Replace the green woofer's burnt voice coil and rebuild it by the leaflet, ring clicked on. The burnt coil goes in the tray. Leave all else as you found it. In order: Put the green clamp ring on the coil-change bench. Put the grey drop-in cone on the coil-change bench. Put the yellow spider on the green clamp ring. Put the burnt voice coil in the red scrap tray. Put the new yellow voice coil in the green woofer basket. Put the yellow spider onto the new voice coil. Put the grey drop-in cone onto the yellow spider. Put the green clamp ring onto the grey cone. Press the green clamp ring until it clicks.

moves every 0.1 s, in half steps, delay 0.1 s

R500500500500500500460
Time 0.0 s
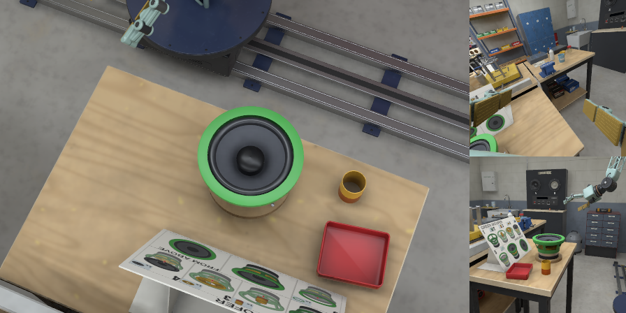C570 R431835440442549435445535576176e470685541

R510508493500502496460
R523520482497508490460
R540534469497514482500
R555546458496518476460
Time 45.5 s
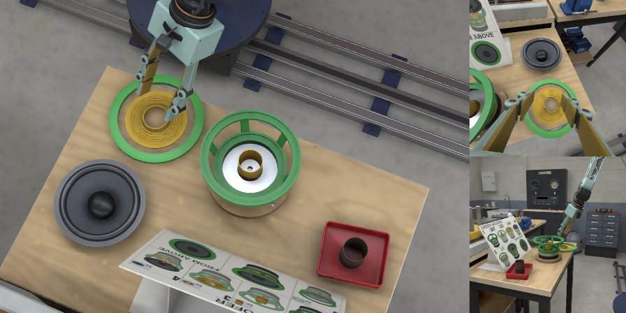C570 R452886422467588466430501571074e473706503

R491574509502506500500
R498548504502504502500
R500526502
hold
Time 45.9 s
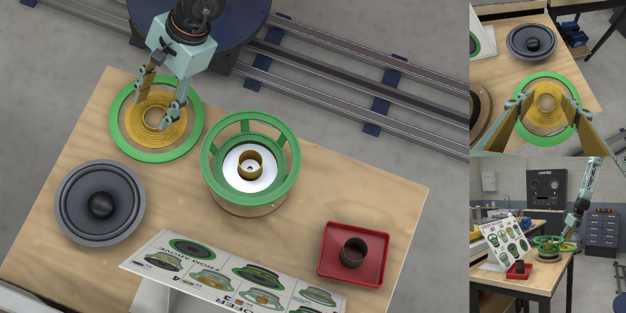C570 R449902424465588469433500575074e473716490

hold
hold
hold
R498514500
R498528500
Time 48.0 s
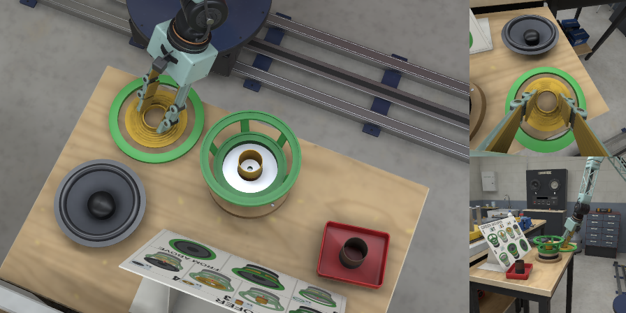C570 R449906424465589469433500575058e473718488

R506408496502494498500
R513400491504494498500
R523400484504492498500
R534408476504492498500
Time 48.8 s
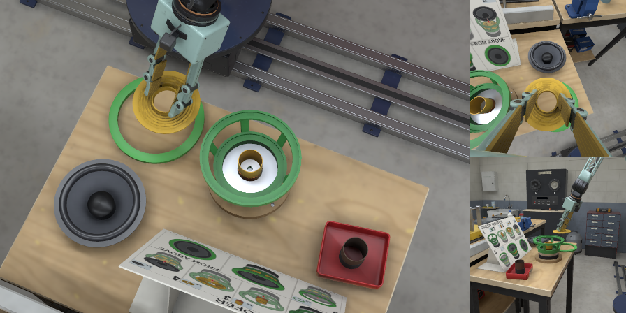C570 R460871416471591469426499568058e473700512

R586482440502492496500
R588496440500492496500
R586502440500492496500
R586504440500492496500
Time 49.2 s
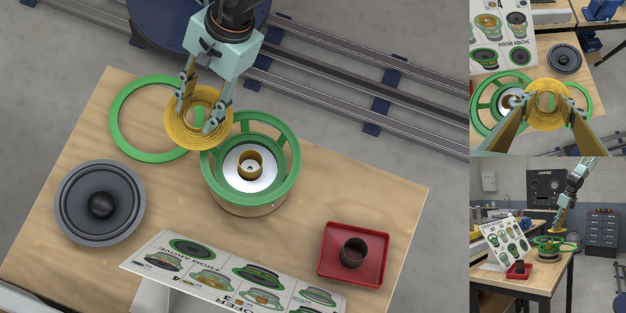C570 R478866404474592471423498563058e481703508

R586512440500490496500
R580530445500490496500
R567546453500490496500
R544550467498492496500
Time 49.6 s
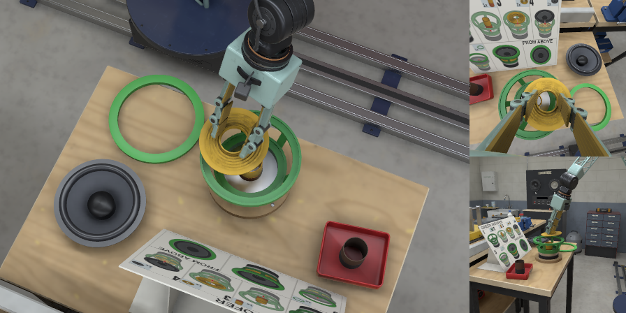C570 R496869392477593471419498559058e489711500

R521544485498494494500
R506530496
R500520500
hold
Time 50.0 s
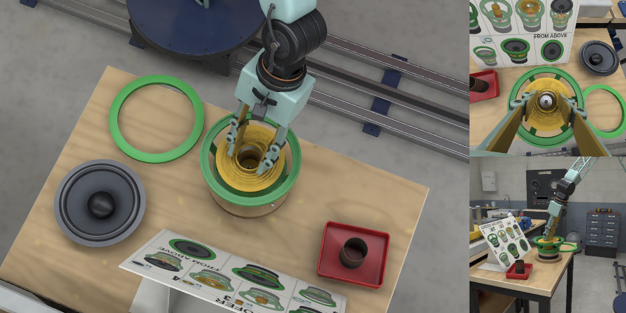C570 R502877387480593470417500556058e493717494

hold
hold
R500508500
R500512500
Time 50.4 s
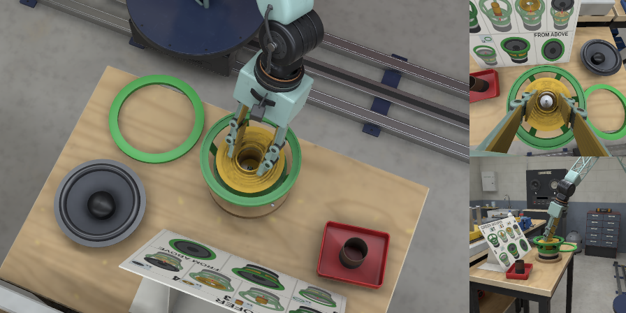C570 R502879387480593470417500555058e493718493

R500512500
R500508502
R502506504
R502506504
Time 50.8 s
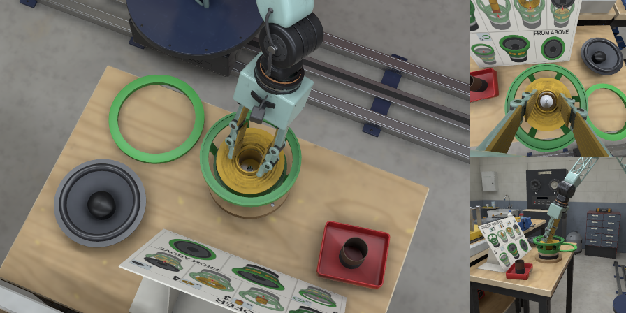C570 R503881388480593470417500556058e493718492

R500506504
R500508502498500502500
R500510502492500505500
R502508502488500507500
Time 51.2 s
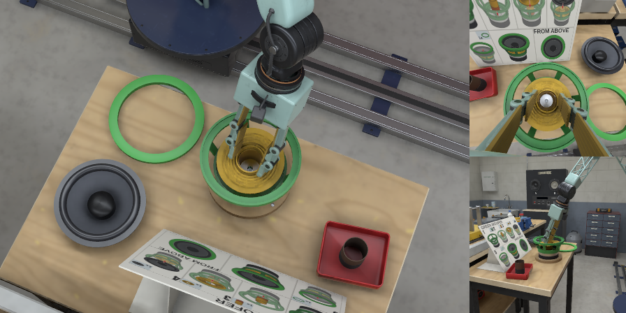C570 R503883388480593469417500555058e494719492

R502504500492500507500
hold
hold
hold
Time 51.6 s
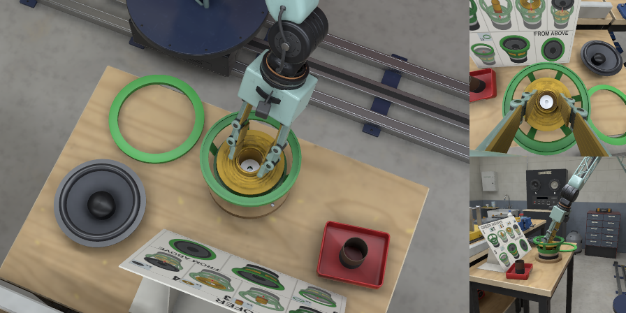C570 R503884388476591465417500555058e496719492

R500510502494500502500
R500520502490500505500
R502524502
R502522502
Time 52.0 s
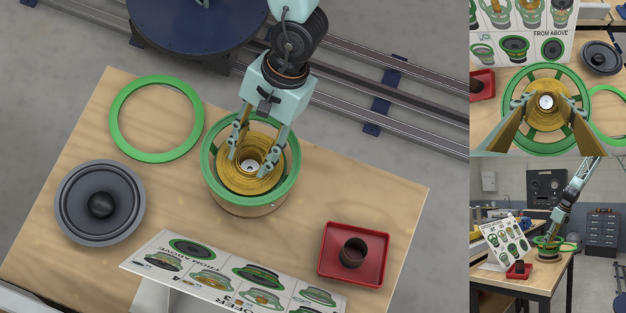C570 R503886389475589462417501555058e498721492

R502516500500500502500
R500512500
hold
R500502500
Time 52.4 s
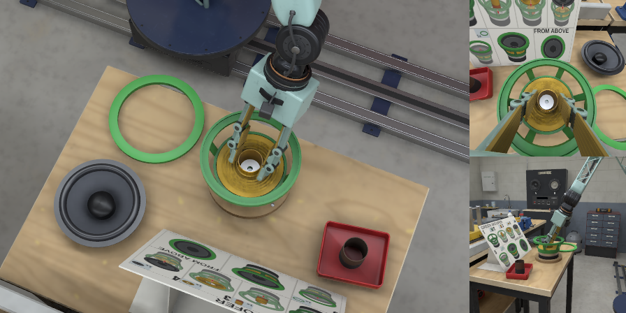C570 R503889389474588461417500556058e499722490

hold
hold
R500502500500500500515
hold
hold
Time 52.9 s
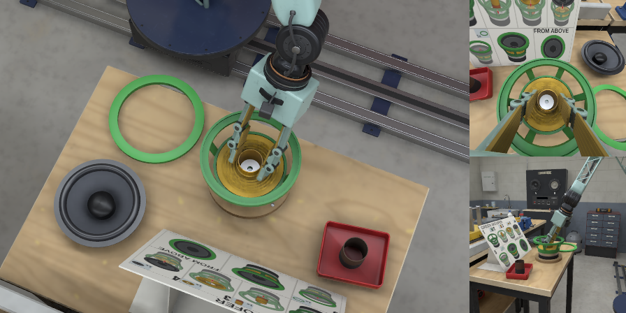C570 R503889389474588461417500556058e499722490

hold
hold
hold
R500496500
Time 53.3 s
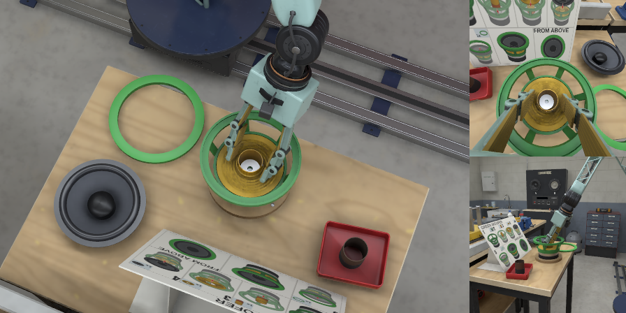C570 R503890389474588461417500556073e499722490

R500478500
R498454500
R490428499
R474416494
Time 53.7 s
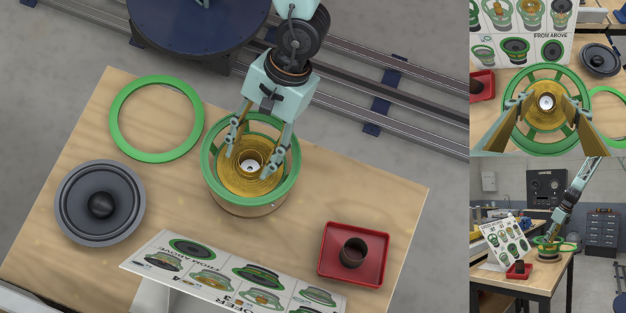C570 R502881389474588461417500555073e497717495

R445430488
R419454481500502500500
R400482477
R396494477498502502500
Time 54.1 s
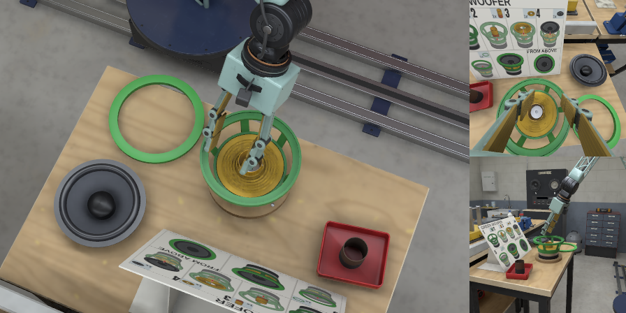C570 R490870386474588461417500556073e490712499

R396498477
R398500477
R396498479
R398500479498502502500
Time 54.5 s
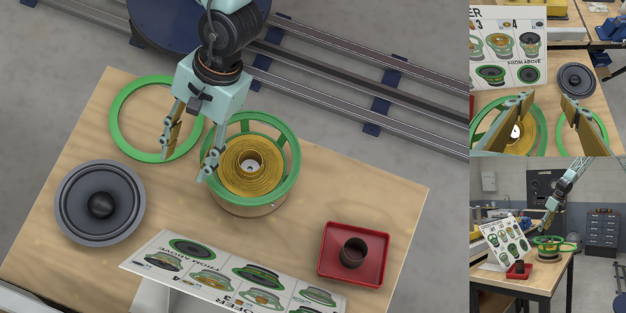C570 R465870380474588461417500556073e474712496

R398502477
R398508477
R400516477496502502500
R404524478
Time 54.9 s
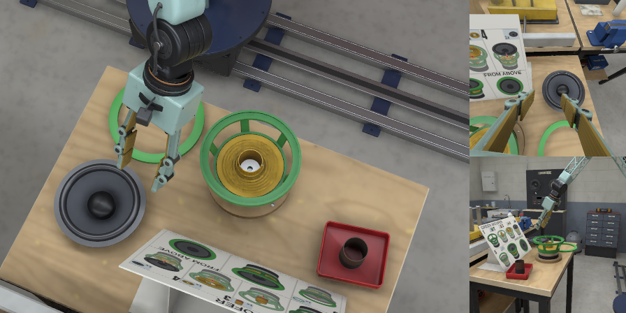C570 R443871375473588460418500557073e463714492

R408540480
R414554480498502504500
R433570484
R453578489496502502500
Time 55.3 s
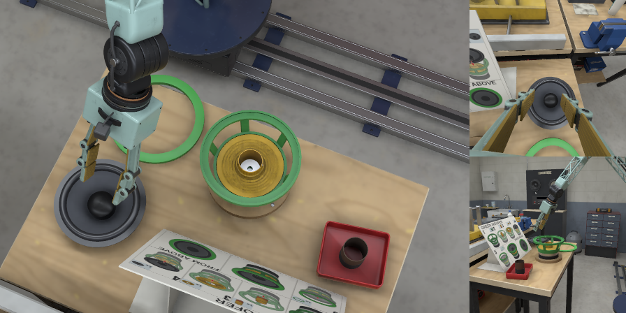C570 R427880372472588461418500558073e455719487

R474568494
R492548497
R500530500
R502516500498500502500
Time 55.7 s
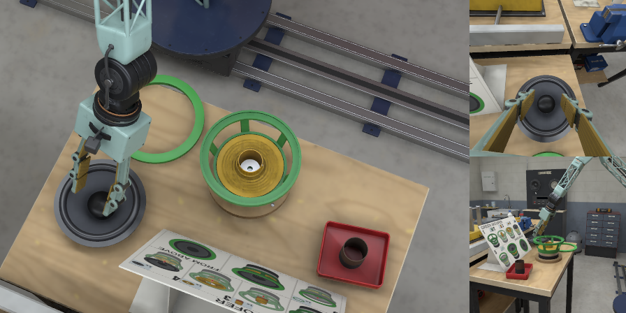C570 R422894371471587459419500558073e451728478

R500508500
hold
R500500500
hold
hold
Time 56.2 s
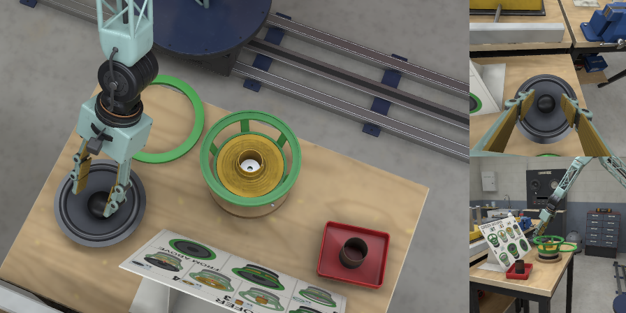C570 R422895371471586459419500558073e451728478

hold
R500514500
R502528502
R500538502
R500534500
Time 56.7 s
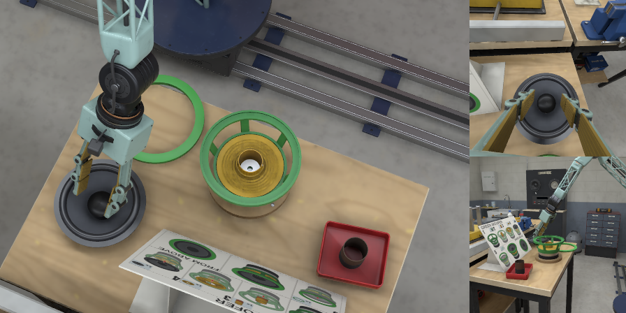C570 R422899371471587459419500558073e451731475

R500530500
R500524500
R500514500
R500508500
